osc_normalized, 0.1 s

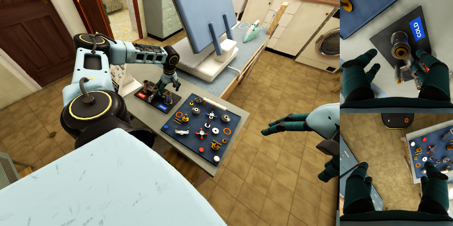R 411 -18 332, 0 0 -100, 0 100 0, 112, tips 19 -66 131, 19 66 131, -19 66 131, -19 -66 131. L 423 527 93, 1 9 -100, -98 20 1, 78, tips 19 47 131, 19 -47 131, -19 -46 131, -19 46 131. Base. Head 54 53. Camera 97 62 633, 35 48 -81, 81 -59 0

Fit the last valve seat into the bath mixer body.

[0.000, 0.000, 0.000, 0.000, 0.000, 0.000, -1.00, 0.000, 0.000, 0.000, 0.000, 0.000, 0.000, 0.000, 0.000, 0.000, 0.000, 0.000, 0.000, 0.023, -0.015, 0.010, -0.013, 0.004, -0.077, -0.40, 0.000, 0.000, 0.000, 0.000, 0.000, 0.000, 0.000, 0.000, 0.000, 0.000, 0.000, 0.000, 0.000, 0.000, 0.000, 0.000, 0.000]
